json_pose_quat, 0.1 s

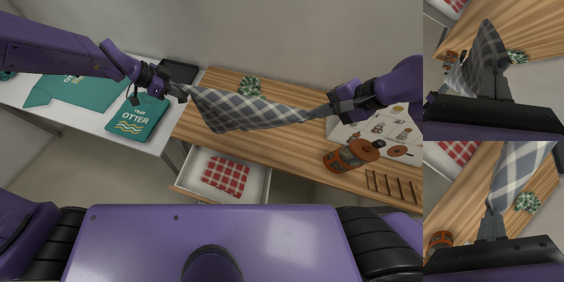R 399 -322 1169, 35 25 -90, 74 52 43, 3. L 493 99 1163, 23 -67 -71, 95 33 0, 6. Base. Head 0 62. Camera 115 0 1522, 47 0 -88, 0 -100 0
{"right": {"position": [0.399, -0.322, 1.169], "rotation": [0.098, 0.450, 0.866, 0.196], "gripper": 0.003}, "left": {"position": [0.493, 0.099, 1.163], "rotation": [0.313, 0.537, 0.752, -0.221], "gripper": 0.006}, "base": [0.000, 0.000, 0.000], "head": [0.001, 1.083]}

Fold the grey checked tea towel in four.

{"right": {"position": [0.416, -0.312, 1.169], "rotation": [0.095, 0.439, 0.872, 0.197], "gripper": 0.000}, "left": {"position": [0.500, 0.112, 1.164], "rotation": [0.316, 0.527, 0.759, -0.217], "gripper": 0.000}, "base": [-0.006, 0.000, -0.024]}
